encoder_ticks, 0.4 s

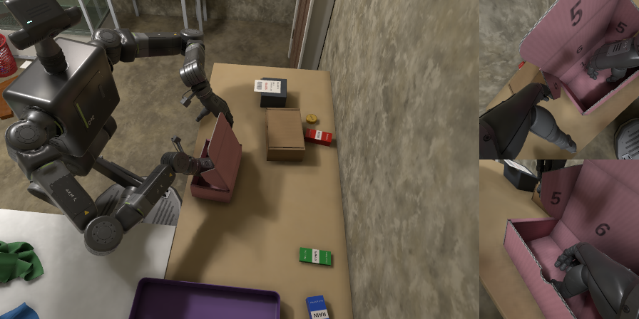R joints 66 31 -85 108 32 -55 57, 468 11 20, 6 16 -99, 85 51 14, 27, tips 15 26 125, 21 68 125, 4 68 126, -12 69 122, -27 71 109. L joints 70 45 -63 122 57 -96 64, 423 154 129, -20 1 -98, -98 6 20, 96, tips 15 12 123, 20 -109 123, 4 -106 125, -13 -107 122, -29 -104 102. Torso joints 269. Base. Camera 715 -625 1053, -14 57 -81, 97 25 1
2796,2402,1084,3275,2417,1426,2700,27,15,26,125,21,68,125,4,68,126,-12,69,122,-27,71,109,2843,2561,1327,3440,2700,953,2776,96,15,12,123,20,-109,123,4,-106,125,-13,-107,122,-29,-104,102,269,0,0,2048

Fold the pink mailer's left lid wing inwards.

2779,2402,1079,3266,2394,1438,2707,31,16,22,126,21,67,125,4,68,126,-12,69,122,-27,71,109,2837,2553,1320,3464,2672,951,2803,96,15,12,123,22,-105,124,4,-106,125,-13,-107,121,-28,-104,103,268,0,0,2048
